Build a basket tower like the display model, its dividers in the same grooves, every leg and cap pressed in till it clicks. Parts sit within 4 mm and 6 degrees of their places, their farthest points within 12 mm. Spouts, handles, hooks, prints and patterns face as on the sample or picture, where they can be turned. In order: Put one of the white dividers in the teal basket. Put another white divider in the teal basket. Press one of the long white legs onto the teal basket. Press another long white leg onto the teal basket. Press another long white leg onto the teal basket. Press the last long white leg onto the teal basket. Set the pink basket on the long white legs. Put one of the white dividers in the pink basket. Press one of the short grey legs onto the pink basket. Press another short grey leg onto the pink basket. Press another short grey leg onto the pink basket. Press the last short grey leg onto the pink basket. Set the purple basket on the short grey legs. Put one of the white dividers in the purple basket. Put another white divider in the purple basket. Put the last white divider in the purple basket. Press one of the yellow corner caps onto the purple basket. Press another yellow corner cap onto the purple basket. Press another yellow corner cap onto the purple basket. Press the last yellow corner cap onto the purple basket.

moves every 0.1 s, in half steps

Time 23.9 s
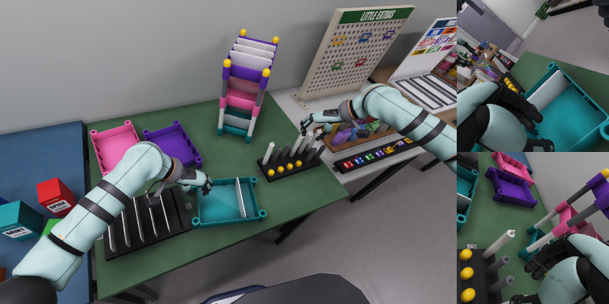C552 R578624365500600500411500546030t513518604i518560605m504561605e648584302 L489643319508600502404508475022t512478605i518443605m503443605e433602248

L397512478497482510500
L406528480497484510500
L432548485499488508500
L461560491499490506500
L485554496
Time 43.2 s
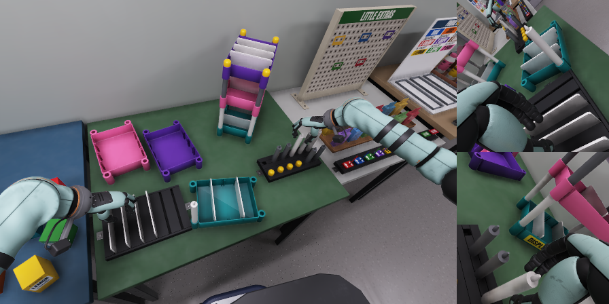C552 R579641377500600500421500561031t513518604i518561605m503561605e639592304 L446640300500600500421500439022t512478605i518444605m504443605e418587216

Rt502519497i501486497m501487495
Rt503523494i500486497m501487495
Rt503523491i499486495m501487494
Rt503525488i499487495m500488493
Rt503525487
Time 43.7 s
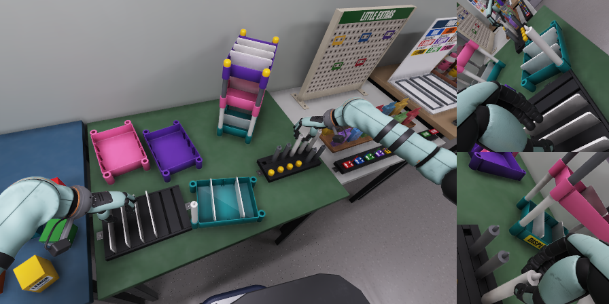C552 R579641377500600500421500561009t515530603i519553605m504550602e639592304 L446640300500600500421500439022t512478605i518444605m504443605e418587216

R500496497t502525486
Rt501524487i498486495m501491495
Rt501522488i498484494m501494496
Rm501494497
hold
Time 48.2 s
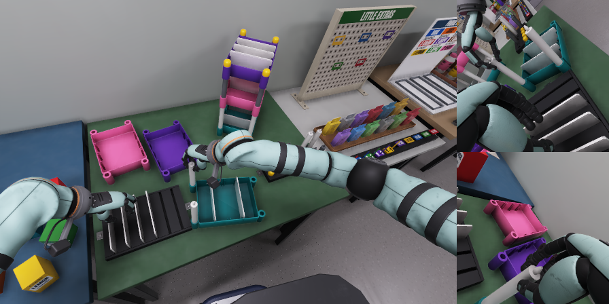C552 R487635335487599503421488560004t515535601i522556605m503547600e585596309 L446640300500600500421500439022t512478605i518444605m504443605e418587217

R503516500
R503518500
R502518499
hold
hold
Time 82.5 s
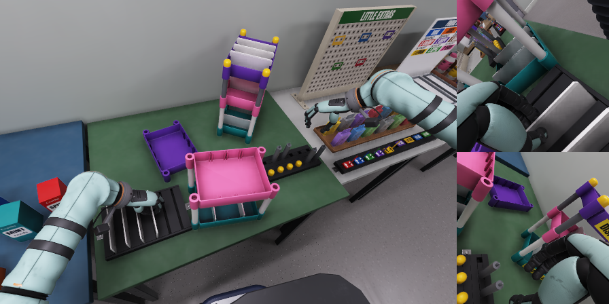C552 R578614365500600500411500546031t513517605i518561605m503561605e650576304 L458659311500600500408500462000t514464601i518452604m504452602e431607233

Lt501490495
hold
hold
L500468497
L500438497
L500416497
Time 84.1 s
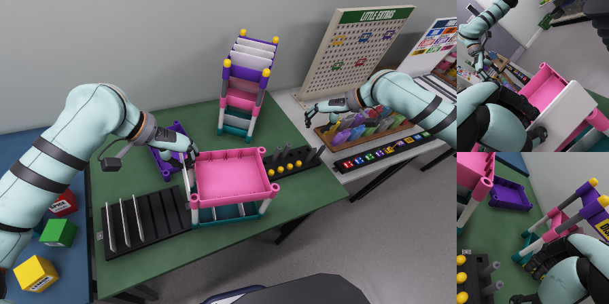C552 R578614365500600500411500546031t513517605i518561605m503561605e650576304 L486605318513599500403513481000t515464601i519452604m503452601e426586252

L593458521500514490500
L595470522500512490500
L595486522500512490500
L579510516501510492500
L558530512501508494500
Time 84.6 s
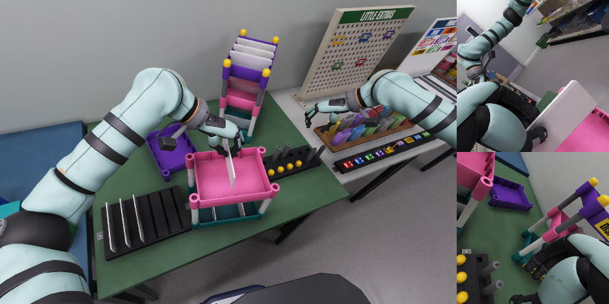C552 R578615365500600500411500546031t513517605i518561605m503561605e650575304 L510602325520598498402520492000t515464601i519452604m503453601e438587269

L531538505499504496500
L507534500
L498520497502500499500
hold
hold
hold
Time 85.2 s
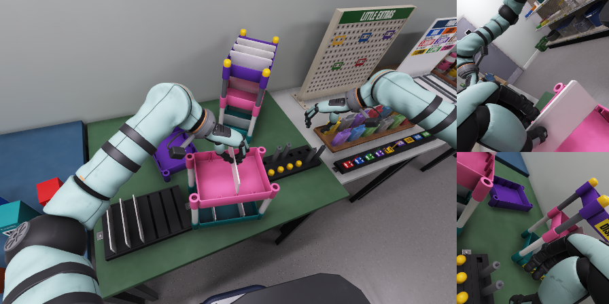C552 R578614365500600500411500546031t513517605i518561605m503561605e650575304 L512609325522598497403522493000t515464601i519452604m503453601e442592269

L499498498501496504500
L499502498499492508500
L499504498500494507500
L499506496500498503500
L499512496e508516497
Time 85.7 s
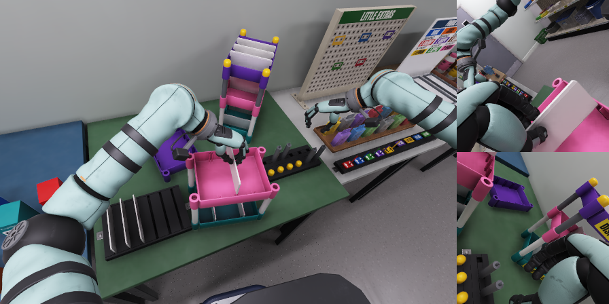C552 R578614365500600500411500546031t513517605i518561605m503561605e650575304 L512610325517598498402517489000t515464601i519452604m503453601e442591269

L500516497
L499522498
L499526498
L500526497
L500524497
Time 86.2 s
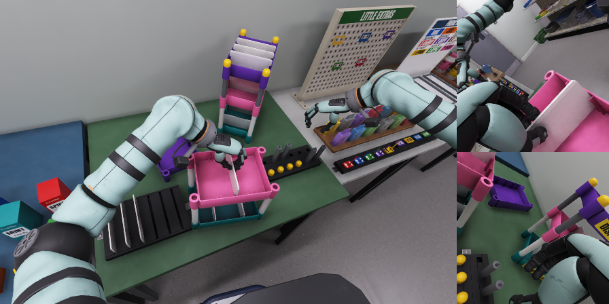C552 R578614365500600500411500546031t513517605i518561605m503561605e650576304 L512617325518598497402517489000t515464601i519452604m503453601e443596267

L499518498
L499510498
L499504498
hold
hold
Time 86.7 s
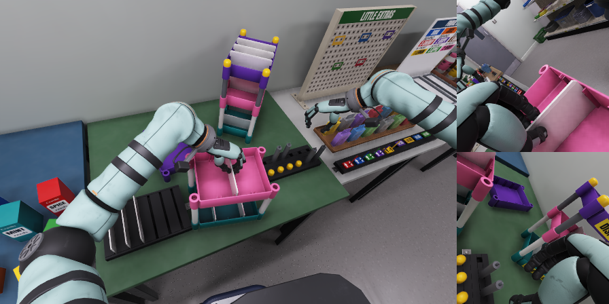C552 R578615365500600500411500546031t513517605i518561605m503561605e650576304 L512621326517598497402517489000t515464601i519452604m503453601e444598267

L499494496t501493497i500504499m500503499
Lt500498499i500501500m500501500
Lt500501500i500499500m500499500
L499496498t500501500m500499500
Lt500502500i500498500m500498500
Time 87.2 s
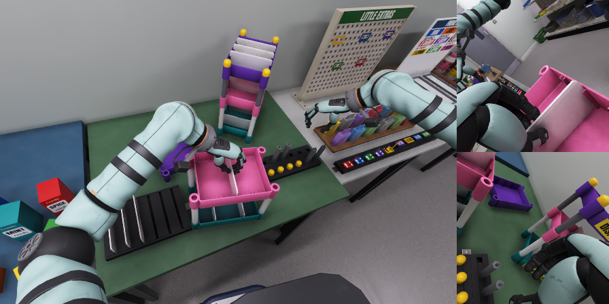C552 R578615365500600500411500546031t513517605i518561605m503561605e650576304 L512620325517598497402517489002t515466601i519451604m503451602e444597267

R497500500 Lt500502500i500498500m500497500
R484518502 L500496497t500503500i500497500
R469538505 L500492497t499505501i500497500m500498501
R453556510 L499474498t499507502i499496500m500497502
R441568511 L495458496500498500500t499507503i499496501m500496503
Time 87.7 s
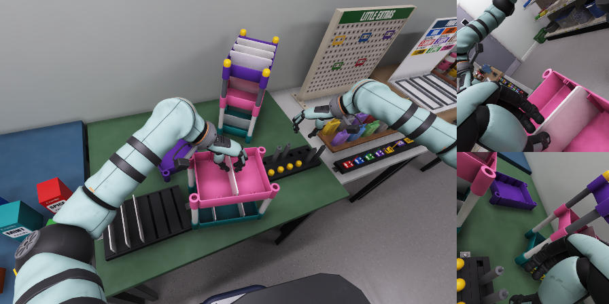C552 R570625367500600499411500546031t513517605i518561605m503561605e644581306 L512616325517598498402517489012t514472602i519446604m503447603e443596267

R438574511 L477456489501494502500t499506502
R447576509 L457460482501490502500t499505502m500497502
R465574503 L433470472501486504500
R483566500 L416480467500482507500
R494552499 L411486463500478507500
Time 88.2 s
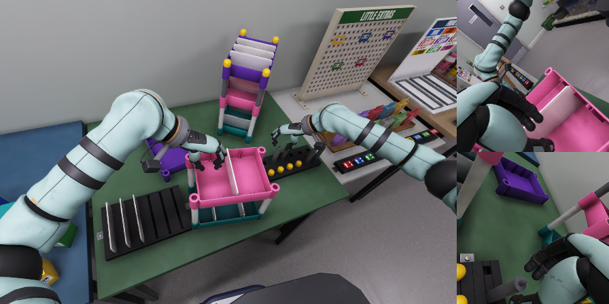C552 R560645369500600499411500546031t513517605i518561605m503561605e631592308 L495609319513599501404513476021t513478605i518444605m503444605e432590259

R500536497 L408490463498478507500e449484431
R500518497 L410492465498478507500
L410496465499478508500
L408496466499476508500
L410496465498476507500
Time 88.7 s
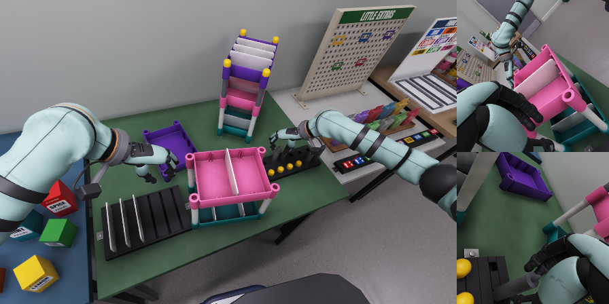C552 R560649369500600500411500546031t513517605i518561605m503561605e630595307 L470608309507600502411507455021t513478605i518444605m503444605e419583237

L411496466498478507500
L412496468497480510500
L420496469498482507500e488474447
L434496474498486504500e492482456
L450496479498490504500e495484469
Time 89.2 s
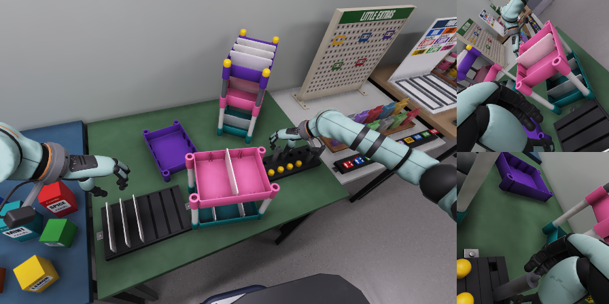C552 R560649369500600500411500546031t513517605i518561605m503561605e630595307 L449607302502600501419502441021t513478605i518444605m503444605e414575219

L467494485498494504500
L484494492
hold
L502498499
hold
Rt500507500i500494500m500494500
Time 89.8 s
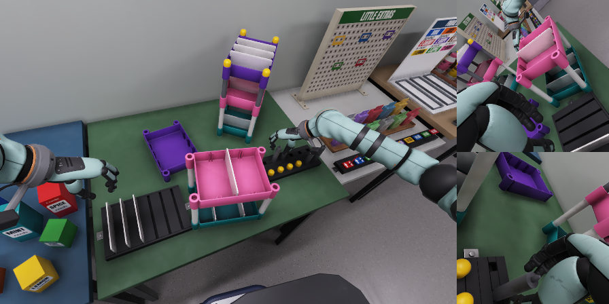C552 R560649369500600500411500546031t513518605i518561605m503561605e630595307 L444607300500600500421500439021t513478605i518444605m503444605e414573217

Rt501515499i501491500m500489498
Rt503524494i500486497m501487495
Rt504524492i500486496m501487494
Rt504525489i499486495m501488493
Rt503525487m500488493
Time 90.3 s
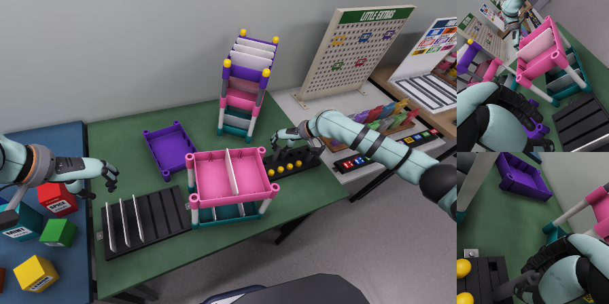C552 R560649369500600500411500546009t516531603i520553605m504551602e630595307 L444607300500600500421500439021t513478605i518444605m503444605e414573217

hold
Rt501524487i498486495
Rm502490495
Rt500522488i498484494m502492496
hold
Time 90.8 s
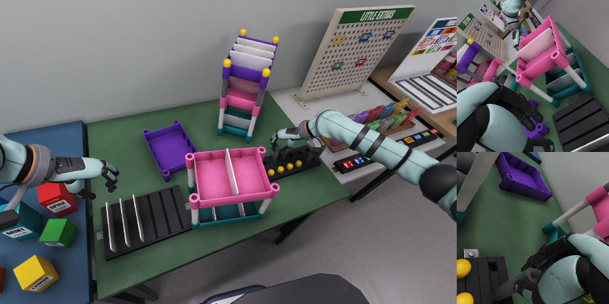C552 R560649369500600500411500546006t518533602i520555605m503549601e630595307 L444607300500600500421500439021t513478605i518444605m503444605e414573217

Ri498487495
Rm501493496
R503492498
R500470497i498486496
R496444498m500493497
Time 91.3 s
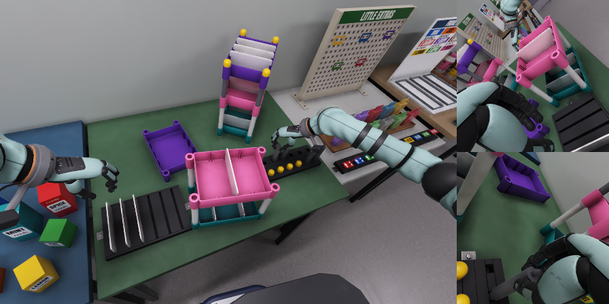C552 R560647369500600500411500546006t519533602i520556605m504549601e631594307 L445607300500600500421500439021t513478605i518444605m503444605e414573217

R484422495500498503500t498521489
R467410489500496503500
R451410484500496500500
R443414480500496500500
R437420474501496502500
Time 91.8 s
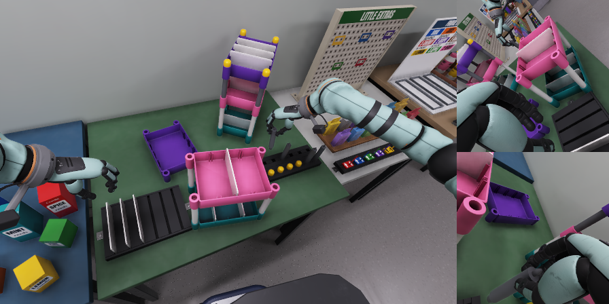C552 R548622365499600501410499543006t518534602i520556606m503549602e629584313 L444607300500600500421500439021t513478605i518444605m503444605e414573217

R432424471501496504500
R430430465500494503500
R429432460501494502500m501493497
R429436453501496502500
R431440449500496503500
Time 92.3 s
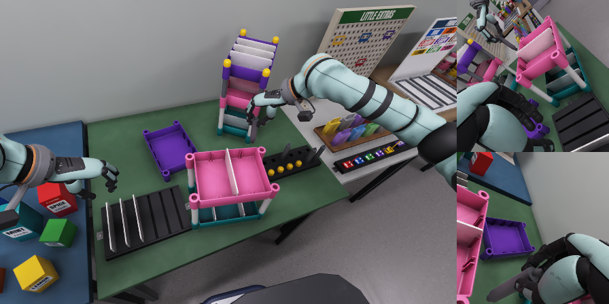C552 R527604354498600501408497539006t518534602i520556606m503549602e618575318 L444607300500600500421500439021t513478605i518444605m503444605e414573217

R431442446500494503500
R433444442501494504500
R434450437
R436454430501496502500
R438458426501494502500
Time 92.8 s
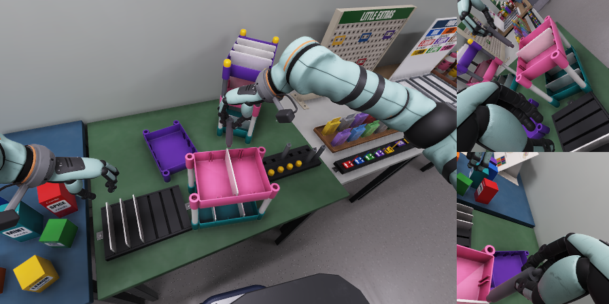C552 R509591337496600502406495535006t518534602i520556606m504549602e605567322 L444607300500600500421500439021t513478605i518444605m503444605e414573217

R440462422500494503500
R444470417501496504500e447486499
R451480412501496504500e448492496 L503496498
R455498409500496503500e451496494
R462516411501496502500e452506493
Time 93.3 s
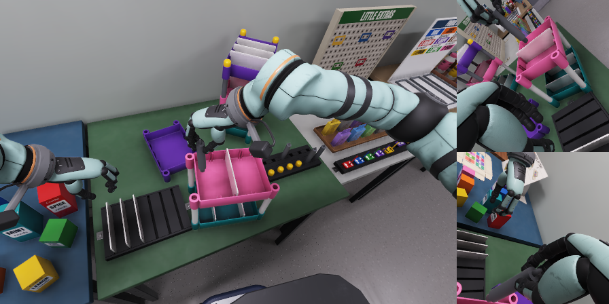C552 R494587314494600502405493531006t518534602i520556606m504549602e591562321 L444607300500600500421500439021t513478605i518444605m503444605e414573217

R475536432501496502500
R489552454
R497548475498498501500
R501538492
R503520498
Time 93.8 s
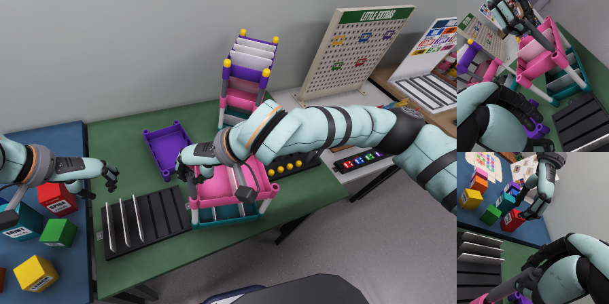C552 R491599305493600502405493530006t518534602i520556606m504549602e586570319 L445607300500600500421500439021t513478605i518444605m503444605e414573217

hold
hold
hold
R507500500505500506500
R513502501508500511500
R511502502506500508500
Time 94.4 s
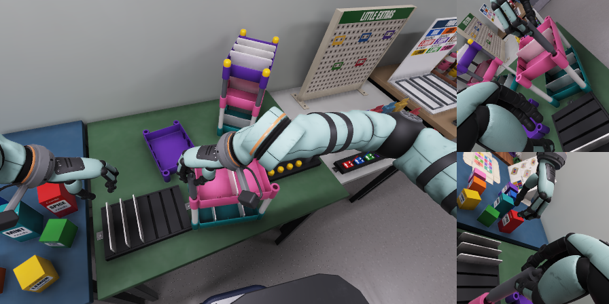C552 R492600305489599505405488529006t518534602i520556606m504549602e589573319 L444607300500600500421500439021t513478605i518444605m503444605e414573217

R506502498
R503508498
R500512497
R502512499
R503514498
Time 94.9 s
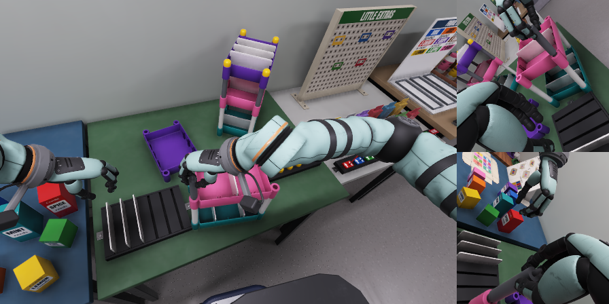C552 R492603305488599506405486529006t518534602i520556606m504549602e590575319 L444607300500600500421500439021t513478605i518444605m503444605e414573217

R504514499
R503510498
R502512499
R502516499
R503518500
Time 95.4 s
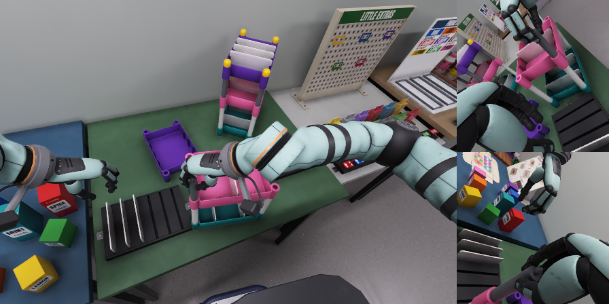C552 R492605305487599506405486529006t518535601i520556606m504550602e590577318 L445607300500600500421500439021t513478605i518444605m503444605e414573217

R501518502m501494498
R500518500
hold
Ri498487496
hold
R502516499t498515493i499490497m500495498
R502504499t499505498i500496499m500498499
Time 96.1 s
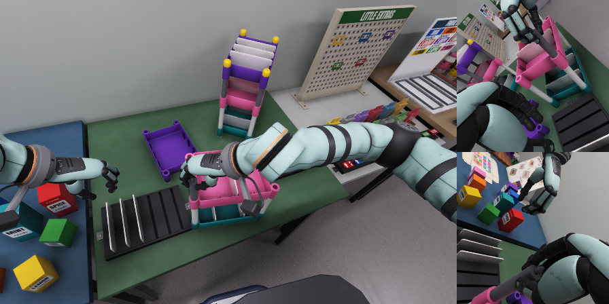C552 R492605305486599506405485529006t519535601i520557606m504550601e590577318 L445607300500600500421500439021t513478605i518444605m503444605e414573217

R500494500t500499500i500500501m500500501
R500492500t500498500i500501500m500501500
Rt500499500i500502500m500502500
R505494496t499499500i500502500m500502500
R505490496t498493501i500505500m500507501
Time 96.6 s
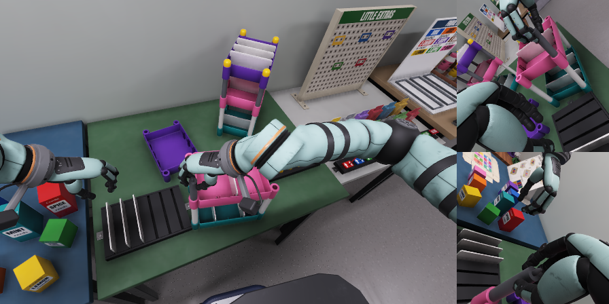C552 R492605306488599506405486529011t519532602i521560606m503552602e590576318 L444607300500600500421500439021t513478605i518444605m503444605e414573217

R503470498t496488502i498504500m500511502
R504452499t496488502i498502499m500512502
R515456511t496491502i498499499m500505502
R532470524m500500501
R554490543499500498500t498497501i499499500
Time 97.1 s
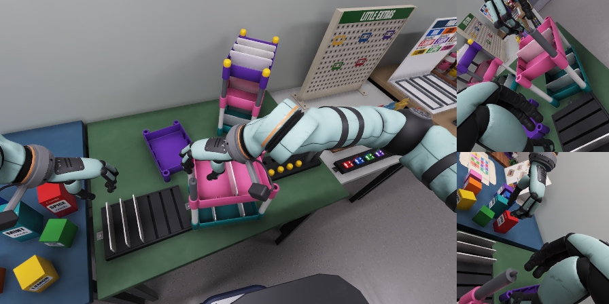C552 R495596308488599506405486529031t514519604i518562605m503563605e593570320 L444607300500600500421500439021t513478605i518444605m503444605e414573217

R573510558
R582520564498500497500
R582524564
R579528564499500496500e572522487
R577530565499500496500
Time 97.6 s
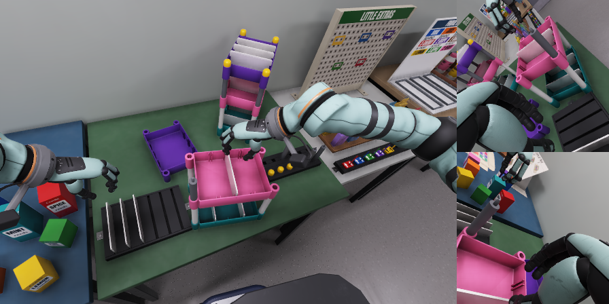C552 R516602326490599504405489529032t513517605i518561605m503562605e615574319 L445607300500600500421500439021t513478605i518444605m503444605e414573217

R577532565499500496500
R579534564499500496500
R578536562499502496500
R578538562498502494500
R575538562
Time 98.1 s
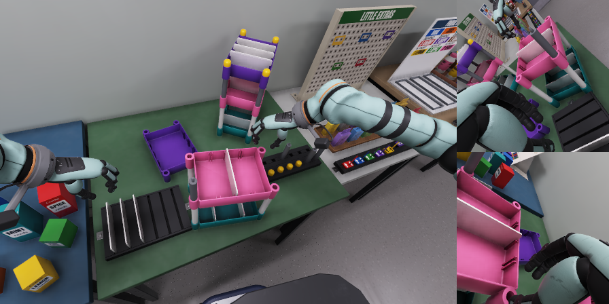C552 R537612344494600503405494530032t513517605i518561605m503562605e631577314 L445607300500600500421500439021t513478605i518444605m503444605e414573217

R574538560498500497500
R574542560499500496500
R574546560499500496500
R573548558499500496500
R570550558499500496500
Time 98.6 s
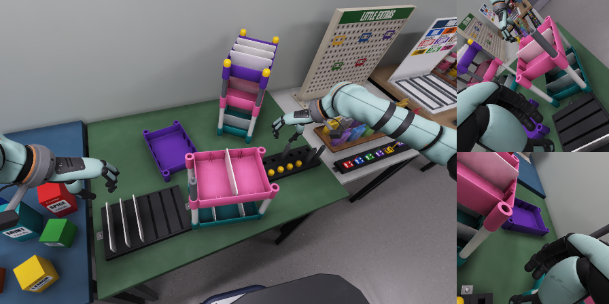C552 R557625362497600501405497530032t513517605i518561605m503562605e637581310 L445607300500600500421500439021t513478605i518444605m503444605e414573217

R566558553
R559564546500500497500
R540570530
R519568513500500497500
R507556502
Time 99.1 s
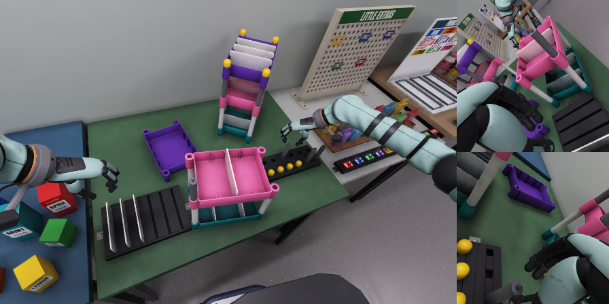C552 R569643373499600499404500529032t513517605i518561605m503562605e633589309 L445607300500600500421500439021t513478605i518444605m503444605e414573217

R502540499
R500520497
hold
hold
Rt500508500i500494500m500494501
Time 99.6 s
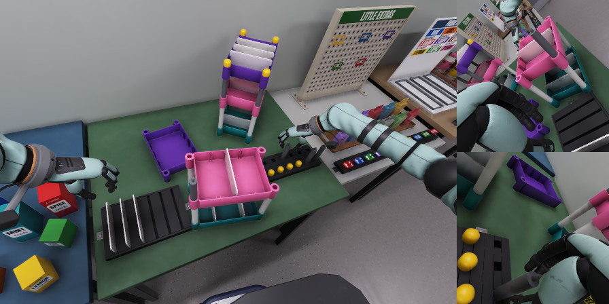C552 R569649373500600500404500529032t513517605i518561605m503562605e631592308 L445607300500600500421500439021t513478605i518444605m503444605e414573217

Rt501516499i501492500m500491500
Rt503524493i501486496m500487495
Rt504524491i500486495m500487494
Rt504525488i499487495m501487493
Rt503524487i498487495m501488493
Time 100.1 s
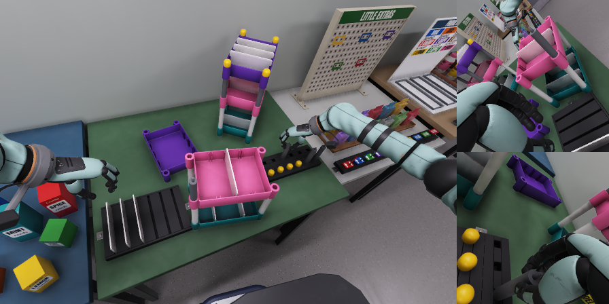C552 R569649373500600500404500529009t516531603i519554604m503551603e631592308 L445607300500600500421500439021t513478605i518444605m503444605e414573217

Rt502525486
hold
hold
R500470497t500523487i499485494
R498442497
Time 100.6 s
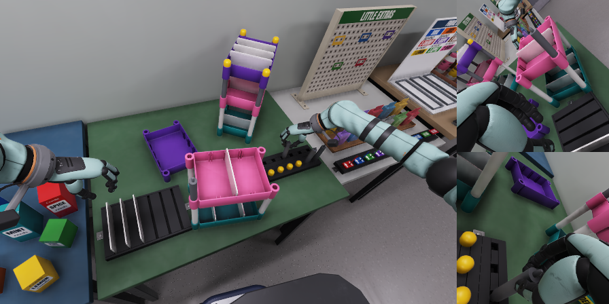C552 R569645373500600500404500530008t517533602i519555604m503551602e632591308 L445607300500600500421500439021t513478605i518444605m503444605e414573217

R486420491501498502500
R472408486
R457410479500496503500
R443418473501494504500
R435424468501494504500
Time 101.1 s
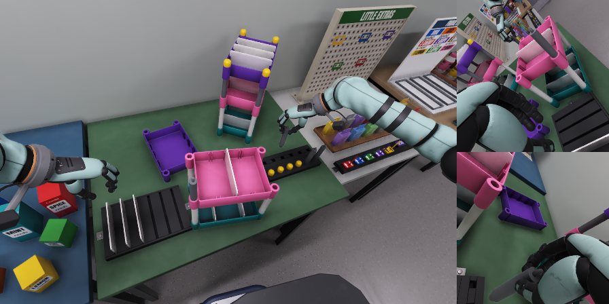C552 R558623368498600501403497526007t517533602i520555604m503550602e634581312 L445607300500600500421500439021t513478605i518444605m503444605e414573217

R429430468501496504500
R425436466501496504500
R423440462501494504500
R420444462501494504500
R420448462501496504500
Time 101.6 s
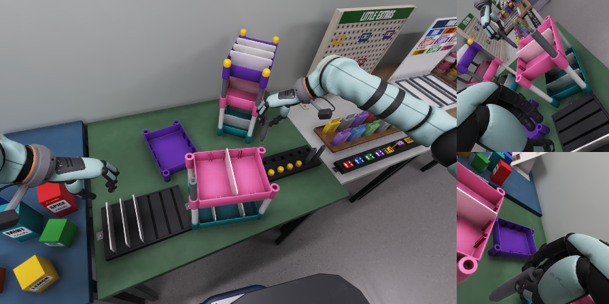C552 R536606358494600502403494522007t517533602i520555604m503550602e625575317 L445607300500600500421500439021t513478605i518444605m503444605e414573217

R417452461501496504500
R416454460501494504500
R416458460502494506500
R413462459502494506500
R412466458501496504500
